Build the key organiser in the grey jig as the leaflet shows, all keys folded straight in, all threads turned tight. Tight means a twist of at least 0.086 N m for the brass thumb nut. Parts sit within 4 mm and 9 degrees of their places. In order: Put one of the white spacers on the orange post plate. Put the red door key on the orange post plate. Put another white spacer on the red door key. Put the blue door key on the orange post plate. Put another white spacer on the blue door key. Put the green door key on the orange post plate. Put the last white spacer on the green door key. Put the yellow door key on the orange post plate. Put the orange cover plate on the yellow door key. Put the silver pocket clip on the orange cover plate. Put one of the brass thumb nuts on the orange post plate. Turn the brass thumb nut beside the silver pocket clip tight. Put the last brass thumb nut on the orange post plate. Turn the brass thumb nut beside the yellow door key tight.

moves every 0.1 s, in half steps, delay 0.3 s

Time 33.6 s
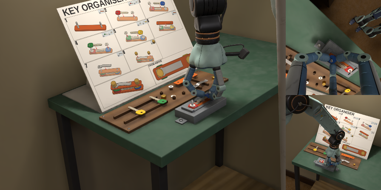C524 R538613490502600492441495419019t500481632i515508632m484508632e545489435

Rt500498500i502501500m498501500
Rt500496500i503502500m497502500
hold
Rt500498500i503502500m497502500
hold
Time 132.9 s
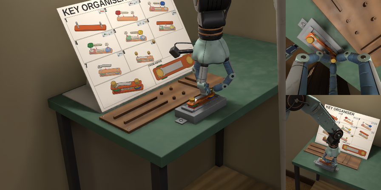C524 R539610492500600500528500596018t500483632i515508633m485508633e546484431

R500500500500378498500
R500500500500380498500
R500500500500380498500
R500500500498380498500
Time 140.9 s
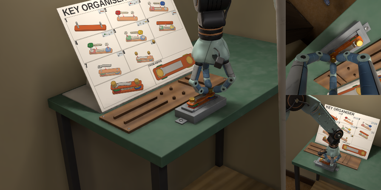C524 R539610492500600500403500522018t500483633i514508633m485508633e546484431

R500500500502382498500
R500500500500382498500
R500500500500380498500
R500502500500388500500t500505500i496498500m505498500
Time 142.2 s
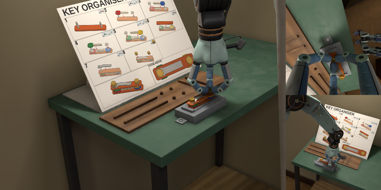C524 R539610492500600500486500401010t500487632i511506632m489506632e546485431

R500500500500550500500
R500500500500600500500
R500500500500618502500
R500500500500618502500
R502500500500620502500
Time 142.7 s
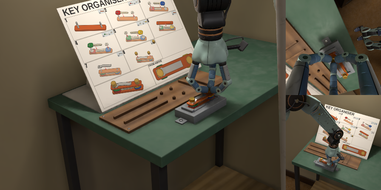C524 R539610492500600500462500408009t500487632i511506632m490507632e546485431

R500500500500620500500
R500500500500620500500
R500500500500620502500
R502500500500620502500
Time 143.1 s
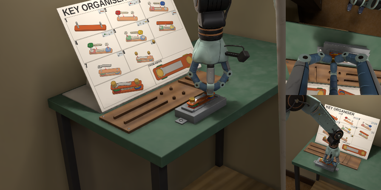C524 R539610492500600500402500482009t500487632i511506632m490507632e546485431

R502500500500620502500
R500500500500620502500
R500500500500620502500
R500500500500620500500m505494495
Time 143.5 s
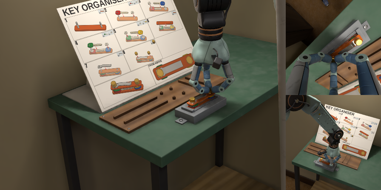C524 R539610492500600500425500566009t500487632i511506632m490507632e546485431

R500500500500620500500
R500500500500620502500
R500500500500620502500
R500500500500618500500
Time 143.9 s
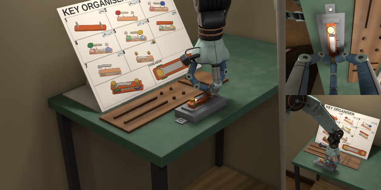C524 R539610492500600500493500600009t500487632i511506632m490506632e546485432

R500500500502618500500
R500500500502620502500
R500500500500620502500
R500500500500620502500
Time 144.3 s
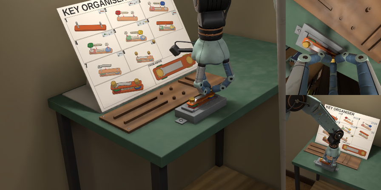C524 R539610492500600500581500559009t500487632i510506632m489506632e546485432

R500500500500620500500
R500500500500620500500
R500500500500620500500
R500500500500620500500
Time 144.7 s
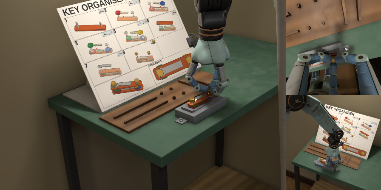C524 R539610492500600500599500485009t500487632i510506632m489506632e546485432

R500500500500612502500t500503498i496498498m504496497
R500500500500572500500t500501499i499499499m502499499
R500500500500524500500t500499500i501500500m499501500
Rt500497500i503502500m497502500
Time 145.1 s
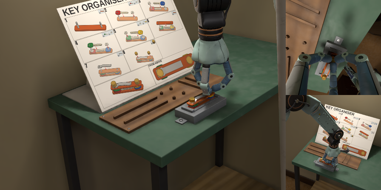C524 R539610492500600500542500409009t500487632i510506632m489506632e546485432

R500500500500500500500
hold
Ri501501500
Rm499500500
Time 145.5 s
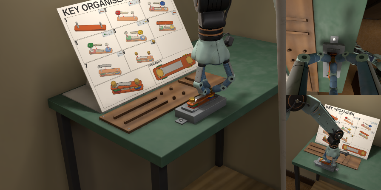C524 R539610492500600500531500405014t500484632i513507632m487508632e546485432

Ri501501500
Ri501501500
Ri501500501
R500500500500492500500i501500501
R500500500500450500500
R500500500500406500500
R500498500500384498500m500501500
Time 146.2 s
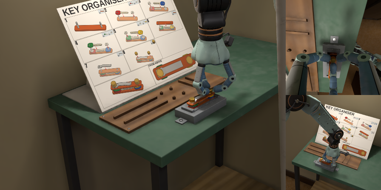C524 R539610492500600500534500406017t500484632i515508632m486508632e546485432

R500498500500380498500
R500500500500382500500
R500500500500380500500
R500500500500380500500
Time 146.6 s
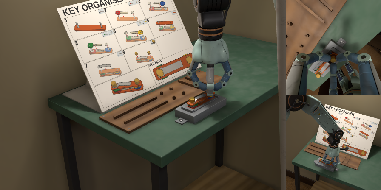C524 R539610492501600500590500457017t500484632i515508633m486509632e546485431

R500500500500380498500
R500500500500382498500
R500500500500380500500
R500500500500380500500
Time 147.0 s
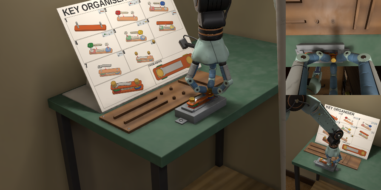C524 R539610492500600500590500544018t500484632i515508633m486509632e546485431

R500500500500382498500
R500500500500380498500
R500500500498380498500
R500500500498380498500
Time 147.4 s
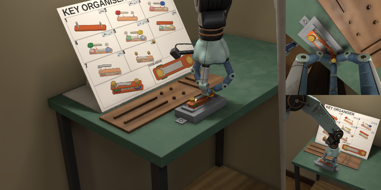C524 R539610492500600500522500597018t500484632i515508633m486509632e546484431

R500500500500380500500
R500500500500380500500
R500498500500380498500
R500498502500380498500
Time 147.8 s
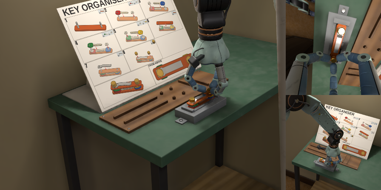C524 R539610492500600500447500585018t500484632i515508633m486509632e546485431

R500500500500382498500
R500500500500382498500
R500500500500380498500
R500500500500380500500
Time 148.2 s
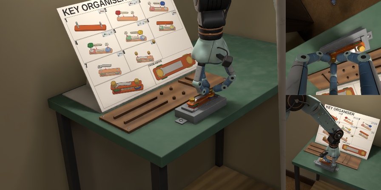C524 R539610492500600500400500500018t500484632i515508633m486509632e546484431

R500500500500382500500
R500500500500382498500
R500500500500390498500t500504500i496498500m504497500
R500502500500430498500
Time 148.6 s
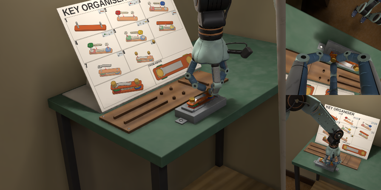C524 R539610492500600500429500429018t500484632i515508633m486509632e546484431

R500502500500474500500t500504500i495498500m504497500
Rt500499501i495497500m500499500
R500500500500500500500t500500499i499499499m501499499
Rt500502498i496498497m504498497
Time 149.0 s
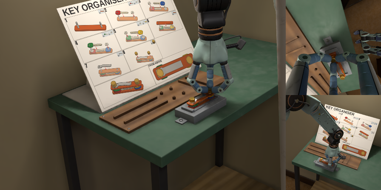C524 R539610492500600500486500401011t500487632i512507633m489507633e546485431

Rt500505497i495497495m507496495
Rt500503498i496498496m505497496
R500500500i496498497m504498498
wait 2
R500500500500550500500
R500500500500600500500
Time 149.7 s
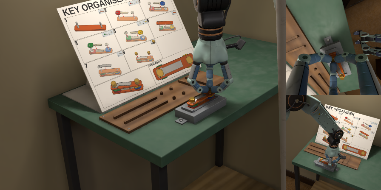C524 R539610492500600500486500401009t500487631i511506632m489506632e546485431

R500500500500618502500m505497497
R500500500500620502500t500503499i495498497m505496496
R500500500500620502500i494498496m506495495
R500500500500620500500t500504498
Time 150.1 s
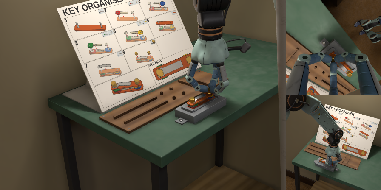C524 R539610492500600500434500425009t500487631i511505632m490507632e546485431

R500500500500620500500
R500502500500620502500
R500502500500620502500
R502500500500620502500
